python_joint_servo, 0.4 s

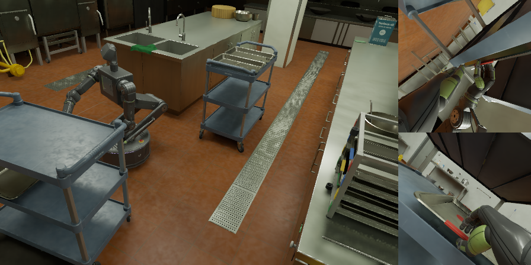R joints 65 -7 -82 48 -5 -19 73, 660 194 553, 50 36 -79, 63 47 62, 19, tips 15 26 124, 21 61 125, 4 60 125, -13 60 121, -28 62 109. L joints 1 1 1 76 148 -50 37, 506 161 556, 37 -20 91, -81 42 42, 30, tips 55 -104 74, 27 -144 97, 4 -154 102, -18 -145 97, -40 -124 84. Torso joints 70. Base. Camera 1128 1957 1762, -63 -55 -55, -69 72 7
right.servo_j([1.131, -0.116, -1.430, 0.835, -0.092, -0.328, 1.268])
right.gripper.move(0.019)
right.move_thumb(0.015, 0.026, 0.124)
right.move_index(0.021, 0.061, 0.125)
right.move_middle(0.004, 0.060, 0.125)
right.move_ring(-0.013, 0.060, 0.121)
right.move_little(-0.028, 0.062, 0.109)
left.servo_j([0.009, 0.016, 0.014, 1.326, 2.575, -0.878, 0.644])
left.gripper.move(0.030)
left.move_thumb(0.055, -0.104, 0.074)
left.move_index(0.027, -0.144, 0.097)
left.move_middle(0.004, -0.154, 0.102)
left.move_ring(-0.018, -0.145, 0.097)
left.move_little(-0.040, -0.124, 0.084)
torso.move(0.070)
base.move(0.000, 0.000, 0.000)

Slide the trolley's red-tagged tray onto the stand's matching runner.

right.servo_j([1.131, -0.115, -1.429, 0.836, -0.092, -0.329, 1.267])
right.gripper.move(0.012)
right.move_index(0.021, 0.053, 0.125)
right.move_middle(0.004, 0.052, 0.125)
right.move_ring(-0.013, 0.052, 0.122)
right.move_little(-0.028, 0.054, 0.109)
left.servo_j([0.112, 0.027, 0.038, 1.154, 2.585, -0.947, 0.627])
left.move_thumb(0.056, -0.104, 0.074)
left.move_middle(0.004, -0.153, 0.102)
